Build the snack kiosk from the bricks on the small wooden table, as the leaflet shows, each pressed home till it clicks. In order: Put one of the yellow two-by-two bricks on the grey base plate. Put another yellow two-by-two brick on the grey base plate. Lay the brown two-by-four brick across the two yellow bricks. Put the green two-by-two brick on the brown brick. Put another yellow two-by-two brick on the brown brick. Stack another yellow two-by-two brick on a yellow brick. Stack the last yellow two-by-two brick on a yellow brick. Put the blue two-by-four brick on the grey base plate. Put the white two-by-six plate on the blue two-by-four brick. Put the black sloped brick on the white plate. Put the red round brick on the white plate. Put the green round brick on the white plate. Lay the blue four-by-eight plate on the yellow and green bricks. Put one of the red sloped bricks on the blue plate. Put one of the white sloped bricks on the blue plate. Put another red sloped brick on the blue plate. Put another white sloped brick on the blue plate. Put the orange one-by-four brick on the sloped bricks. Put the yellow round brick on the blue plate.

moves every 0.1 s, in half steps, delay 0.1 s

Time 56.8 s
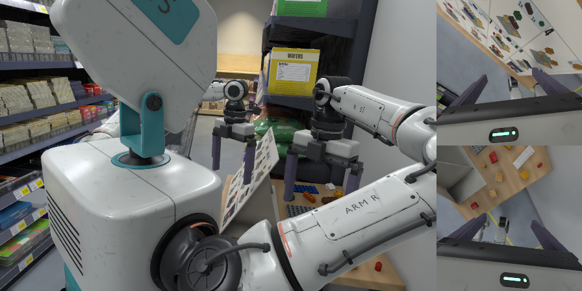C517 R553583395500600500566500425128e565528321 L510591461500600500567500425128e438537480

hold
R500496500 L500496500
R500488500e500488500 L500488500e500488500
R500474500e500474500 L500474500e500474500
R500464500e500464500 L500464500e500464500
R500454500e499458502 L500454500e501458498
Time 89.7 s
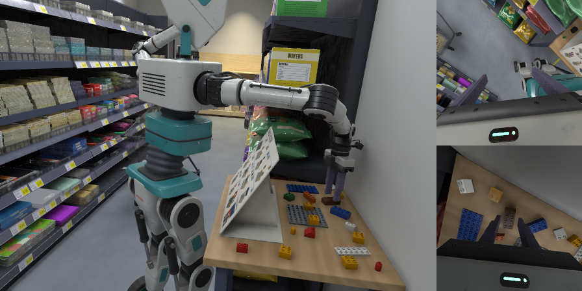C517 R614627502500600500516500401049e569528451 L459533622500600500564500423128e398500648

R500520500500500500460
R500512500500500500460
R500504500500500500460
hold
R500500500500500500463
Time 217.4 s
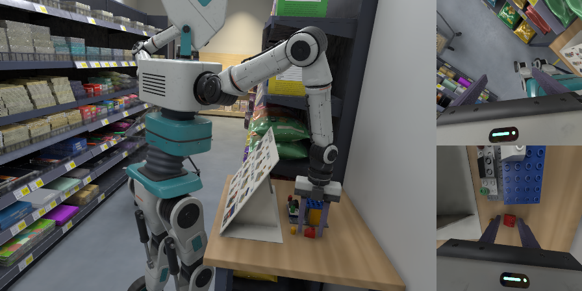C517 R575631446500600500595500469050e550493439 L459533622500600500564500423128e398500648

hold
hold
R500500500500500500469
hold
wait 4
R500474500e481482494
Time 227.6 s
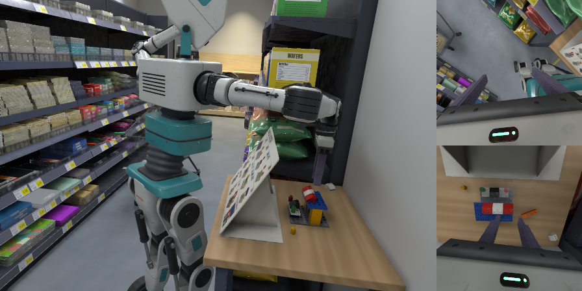C517 R590604489498600500510500599050e550527427 L459533622500600500564500423128e398500648

R509506527500420500500
R507508525500420500500
R505512525500420500500
R507514525500420500500
R513514528500420500500
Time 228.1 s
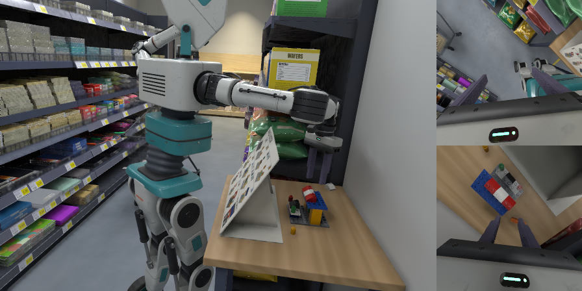C517 R593607496498600498438500579050e556529433 L459533622500600500564500423128e398500648

R517514528500420502500
R521514531500422502500e527504529
R522514533500422500500e528500534
R526514535500422498500
R528514534500424498500
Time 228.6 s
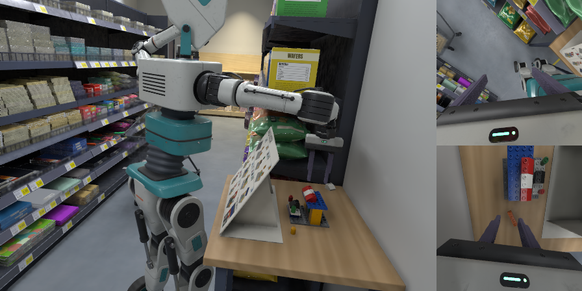C517 R598611505499600497401500515050e563531442 L459533622500600500564500423128e398500648

R530514534500424500500
R530516536500424500500
R532516538500426500500
R534514538500426498500
R536514538500426498500
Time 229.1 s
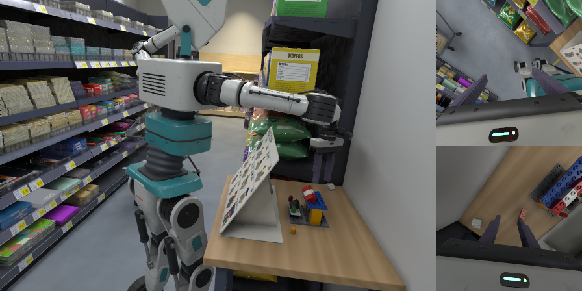C517 R607615515502600497415500447050e569533453 L459533622500600500564500423128e398500648

R536514538500426498500e519500543
R536514538500424498500e517502542
R536514538500424498500e513508540
R534516538500426498500e515510546
R536516540500426498500
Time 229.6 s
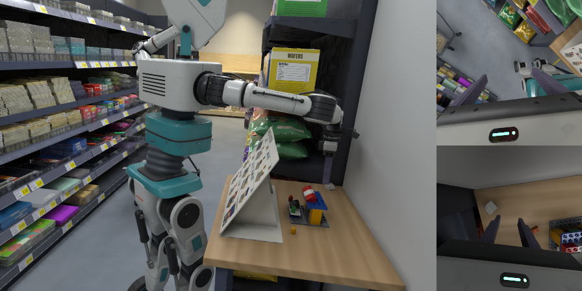C517 R617619525504600499471500404050e574535465 L459533622500600500564500423128e398500648

R536516540500426498500
R534516538500430498500
R530514534500436496500
R523512525500450496500
R516508518500466498500
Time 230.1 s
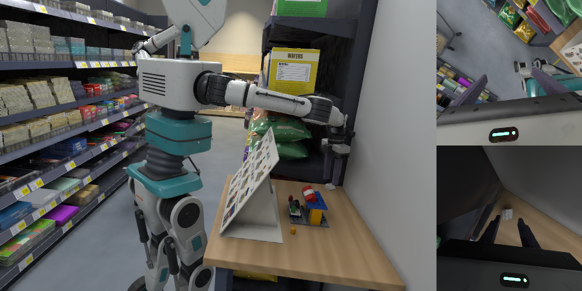C517 R626624535506600502534500406050e576538477 L459533622500600500564500423128e398500648

R509504509500482500500
hold
hold
hold
R500516498500500498500
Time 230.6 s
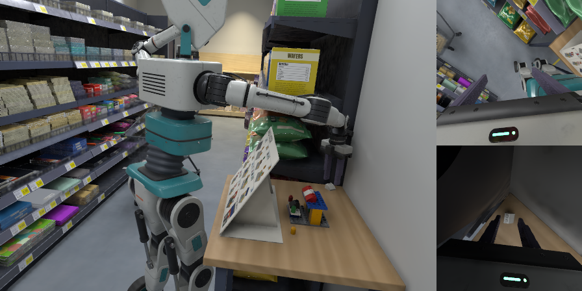C517 R626624536505600502539500408050e576539478 L459533622500600500564500423128e398500648

R500532498
R500534498
R500524500500500500460
R500514500500500500460
R500506500500500500460
